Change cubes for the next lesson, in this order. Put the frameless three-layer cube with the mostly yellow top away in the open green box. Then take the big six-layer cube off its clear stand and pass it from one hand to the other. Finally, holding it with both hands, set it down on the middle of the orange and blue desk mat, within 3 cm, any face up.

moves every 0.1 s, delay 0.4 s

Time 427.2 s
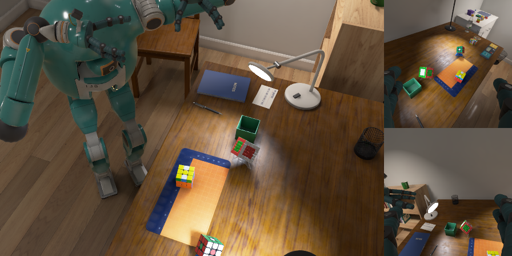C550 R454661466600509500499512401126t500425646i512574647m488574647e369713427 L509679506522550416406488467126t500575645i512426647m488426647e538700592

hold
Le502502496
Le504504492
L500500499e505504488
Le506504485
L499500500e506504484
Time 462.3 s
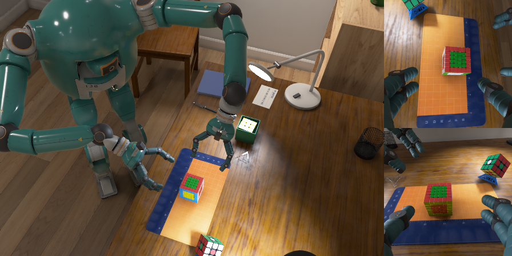C550 R481755415583548470466500406096t500443646i512556647m488556647e358729430 L520749425470585457408485535085t500552646i512449647m488449647e534680521

hold
hold
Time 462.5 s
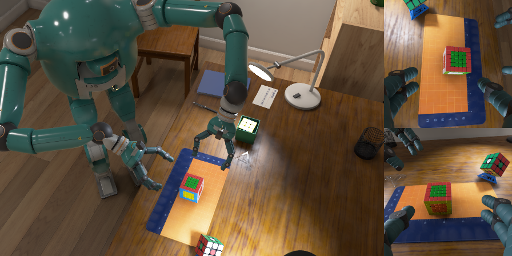C550 R481755415582548471466500406096t500443646i512556647m488556647e358729430 L520748425470585457408485535085t500552646i512449647m488449647e534680521

hold
hold
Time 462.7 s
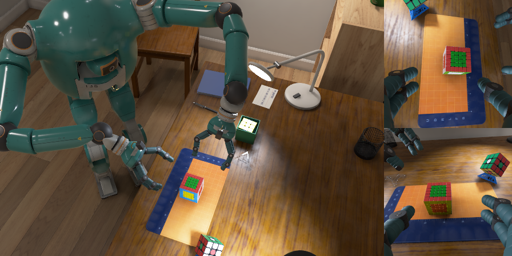C550 R480755415582548471466500406096t500443646i512556647m488556647e358728430 L520748425470585457408485535085t500552646i512449647m488449647e534680521

hold
hold
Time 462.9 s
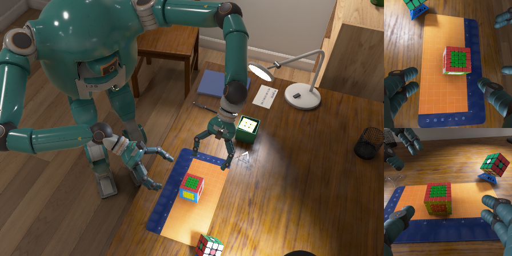C550 R481755415582548471466500406096t500443646i512556647m488556647e358728430 L520748425470585457408485535085t500552646i512449647m488449647e534680521

hold
hold
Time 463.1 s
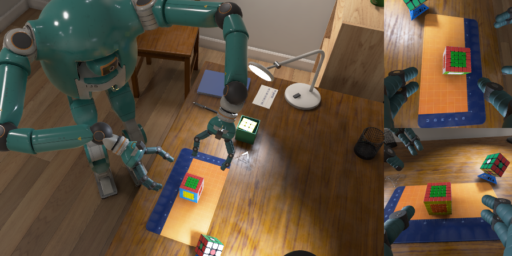C550 R481755415582548471466500406096t500443646i512556647m488556647e358729430 L520748425470585457408485535085t500552646i512449647m488449647e534680521

done
